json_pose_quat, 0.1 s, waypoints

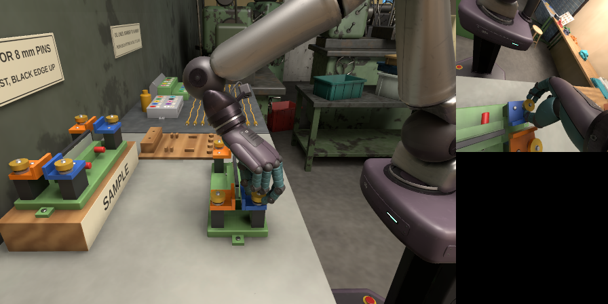R 429 75 97, 0 0 -100, -83 56 0, 24, tips 15 27 124, 24 66 125, 6 66 125, -10 40 66, -21 39 60. Base. Camera 502 531 408, -3 -90 -44, -100 2 1
{"arm": {"position": [0.429, 0.075, 0.097], "rotation": [0.001, -0.467, 0.884, 0.000], "gripper": 0.024, "thumb": [0.015, 0.027, 0.124], "index": [0.024, 0.066, 0.125], "middle": [0.006, 0.066, 0.125], "ring": [-0.010, 0.040, 0.066], "little": [-0.021, 0.039, 0.060]}, "base": [0.000, 0.000, 0.000]}

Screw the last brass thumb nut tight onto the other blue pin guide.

{"arm": {"rotation": [0.000, -0.440, 0.898, 0.000], "gripper": 0.008, "thumb": [0.016, 0.041, 0.120], "index": [0.023, 0.058, 0.124], "middle": [0.006, 0.061, 0.123], "ring": [-0.010, 0.040, 0.063], "little": [-0.021, 0.039, 0.057]}}
